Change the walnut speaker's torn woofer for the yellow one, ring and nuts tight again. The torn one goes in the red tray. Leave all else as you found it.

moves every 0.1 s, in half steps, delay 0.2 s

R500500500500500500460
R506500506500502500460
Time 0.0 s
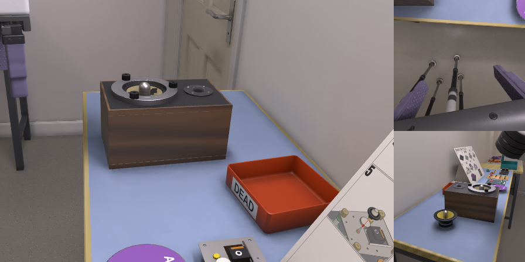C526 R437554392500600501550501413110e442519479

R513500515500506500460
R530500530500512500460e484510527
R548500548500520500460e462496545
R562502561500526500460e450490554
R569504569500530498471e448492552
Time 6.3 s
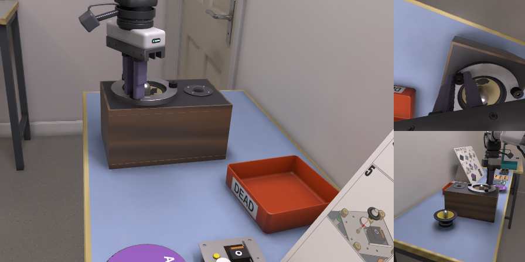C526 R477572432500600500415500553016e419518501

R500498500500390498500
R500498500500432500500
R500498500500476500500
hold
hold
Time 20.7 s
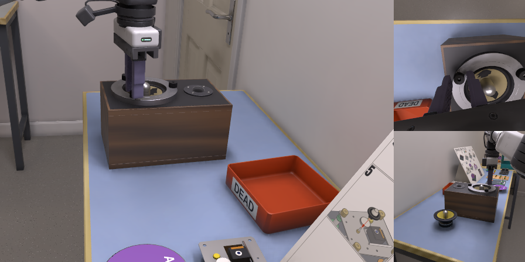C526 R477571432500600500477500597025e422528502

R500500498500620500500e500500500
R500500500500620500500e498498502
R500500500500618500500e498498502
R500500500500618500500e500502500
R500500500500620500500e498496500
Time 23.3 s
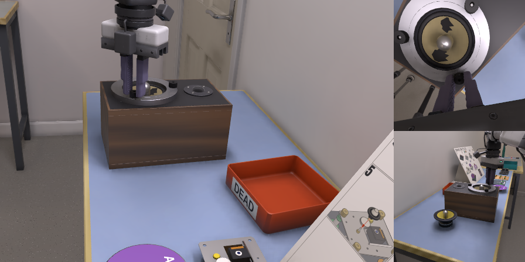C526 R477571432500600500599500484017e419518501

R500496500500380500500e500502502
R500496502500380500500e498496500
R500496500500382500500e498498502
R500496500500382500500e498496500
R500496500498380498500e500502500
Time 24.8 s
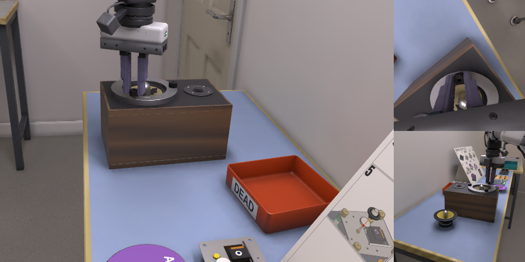C526 R477570432500600500400500494017e418515500

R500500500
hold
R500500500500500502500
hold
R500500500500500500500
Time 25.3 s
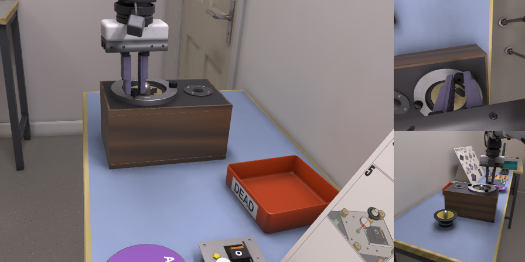C526 R477570432500600500407500464017e417512500

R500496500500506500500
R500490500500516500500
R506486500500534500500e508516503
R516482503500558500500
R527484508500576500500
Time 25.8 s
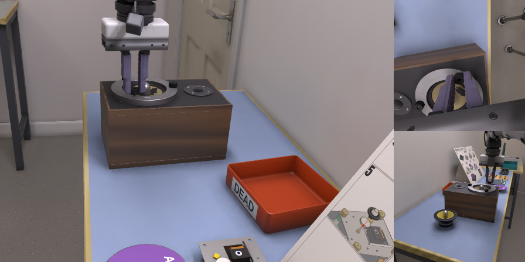C526 R477569432500600500404500472017e418514500

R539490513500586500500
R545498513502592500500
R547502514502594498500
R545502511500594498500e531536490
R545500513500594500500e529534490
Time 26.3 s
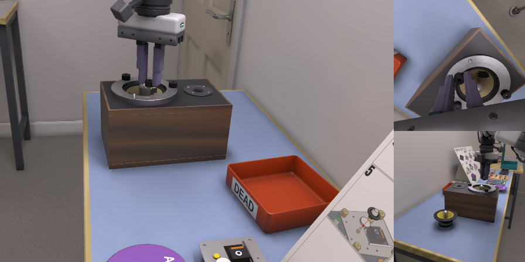C526 R486566435499600500411499546017e425522498

R545502513502594500500
R545504513502594498500e517498483
R543510513500594498500e513498487
R539518511500594500500
R527528508500586500500
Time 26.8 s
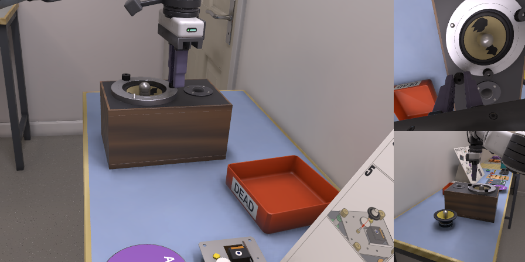C526 R498567438500600500480500598017e431526495

R514532503500574500500
R504526500500558500500
R500518500500538500500
R500510500500522498500
R498504500
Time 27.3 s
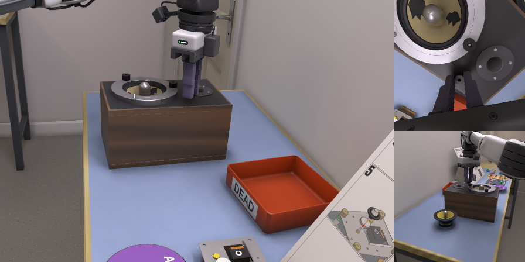C526 R503573439500600500546501589017e433532494

hold
hold
hold
R500502500500500502512
hold
hold
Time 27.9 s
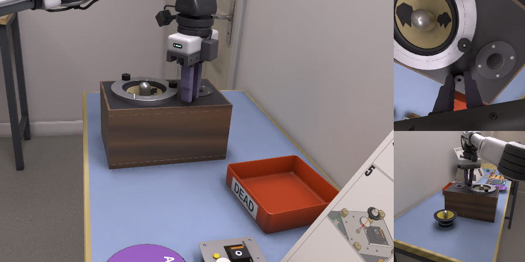C526 R503574440500600500551500586017e433533494

hold
R500498500500506500500
R500494500500516500500
R500490500500534500500
R500486500502556500500e496480498
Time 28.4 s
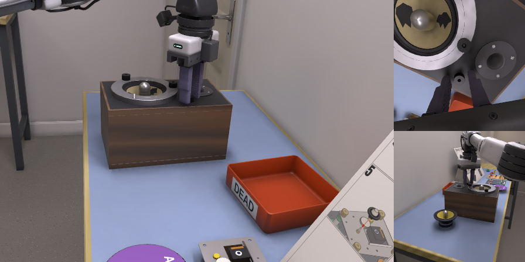C526 R503574440500600500554501584029e433533494

R500482502502574500500e494474498
R500480504500584500500
R496480506500590500500e494492504
R493484510500592500500e488478505
R489486511500592500500e487484507
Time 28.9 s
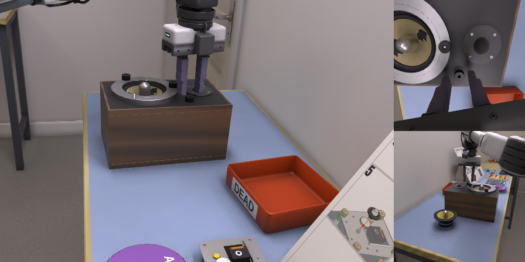C526 R503570440500600500593500536029e432529494

R487488513500592500500
R487492515500592500500
R487494517502592500500e483488511
R487496517502592502500e481484511
R485498517502590502500e489506511
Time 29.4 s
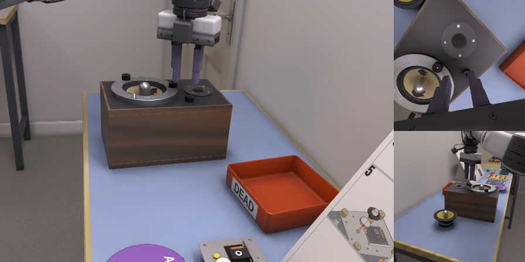C526 R500567443500600499588499452029e428527497

R487500515500592500500e483498513
R487500517500592500500e479488512
R485498517502588500500
R487500515500582500500
R491502511500566502500
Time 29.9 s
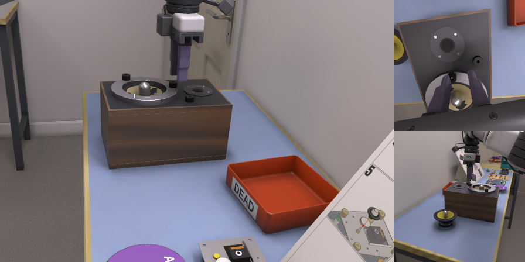C526 R496566448500600500521500402029e424526500

R493500508502544502500
R496498504502524500500
hold
hold
hold
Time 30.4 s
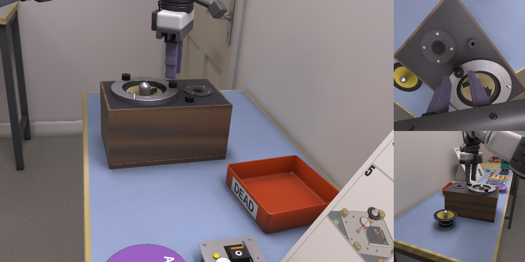C526 R494566450500600500476500403029e423528502

R500512500500510500500
R502522500500522500500
R502526500498526500500
R502524498500524500471
R500514498500514500500
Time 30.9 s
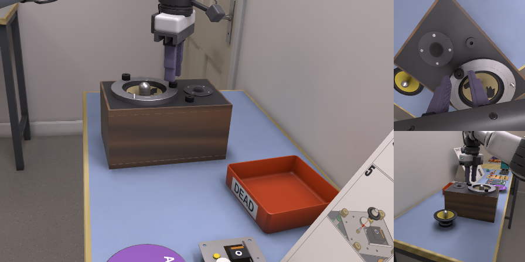C526 R494569450500600500466500406029e423531502

hold
R500500502
hold
hold
R498500500500492500500
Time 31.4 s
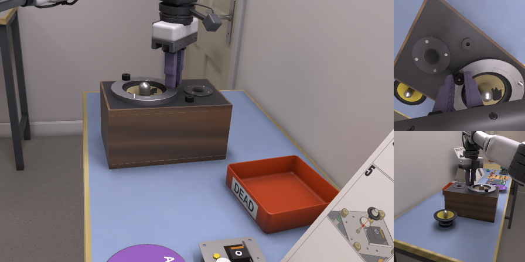C526 R494572450500600500458500409016e423532503

R498500500500452500500
R498500500500408500500
R500500500498386500500
R498500500498382500500
R498500500498382500500
